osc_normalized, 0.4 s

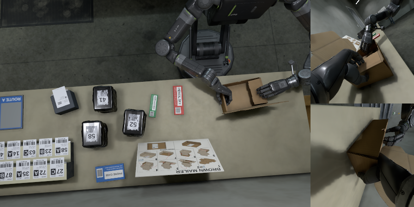R 542 -104 27, 76 1 -65, -8 99 -8, 3, tips 17 39 123, 16 57 124, 3 57 123, -12 56 121, -27 56 109. L 491 117 75, 11 -46 -88, -21 86 -47, 42, tips 15 -17 125, 21 -74 125, 4 -75 126, -12 -70 121, -27 -72 109. Base. Camera 722 -518 1339, -15 1 -99, 7 100 0

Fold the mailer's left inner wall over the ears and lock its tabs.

[0.000, 0.002, 0.000, 0.000, 0.000, 0.000, 1.00, 0.000, 0.000, 0.000, 0.000, 0.000, 0.000, 0.000, 0.000, 0.000, 0.000, 0.000, 0.000, 0.000, 0.000, 0.000, 0.052, -0.004, -0.099, 0.372, 0.062, -0.112, 0.23, 0.001, -0.017, 0.001, 0.000, 0.006, 0.006, 0.000, 0.005, -0.001, 0.000, 0.010, 0.005, 0.000, 0.009, 0.002, 0.000, 0.000, 0.000]
